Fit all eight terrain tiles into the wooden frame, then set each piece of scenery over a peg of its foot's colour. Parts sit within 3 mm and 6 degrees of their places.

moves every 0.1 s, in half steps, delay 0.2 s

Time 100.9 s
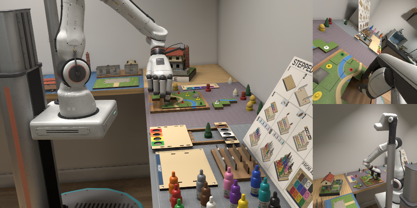C518 R507610604500600501507501400007t522546677i522587678m509561606r486557594l470555585e427483598

R503498497
hold
R499500498
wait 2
R499476503500498500500
R496456512500492500500
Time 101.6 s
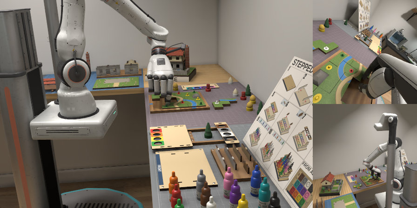C518 R508610604500600501507501400006t522546677i522587678m509561606r486557594l470555585e428483598

R493464542500474500500
R489484574500454500500
R486496592500442500500
R484500597500440500500
R485498599502438499500
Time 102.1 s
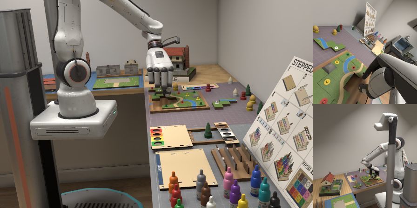C518 R507603613500600500526500404006t522546677i522587678m509561606r486557594l470555585e422482595

R485498601503438501500
R487500599503438501500
R485500601504436500500
R485498599504438500500
R485496601504438500500
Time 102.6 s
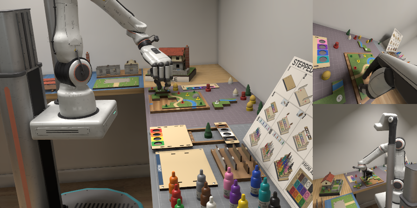C518 R503604640500600498575499434006t522546677i522587678m509561606r486557594l470555585e418482595

R487498599504438500500
R488500591504442500500
R489510574504454500500
R493520551504468500500
R495526526504482500500
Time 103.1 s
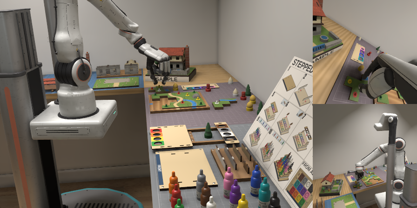C518 R499604668500600499599500487006t522546677i522587678m509561606r486557594l470555585e418482596

R498524505
R501514497503500501500
R501502497
hold
hold
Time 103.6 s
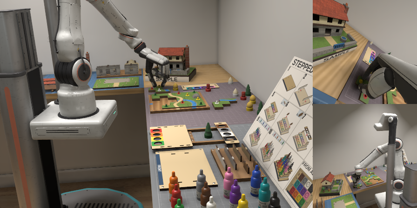C518 R498610675499600500600501502006t522546677i522586678m509561606r486557594l470555585e421483600

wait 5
R502500499
R504500498
hold
R499498498
hold
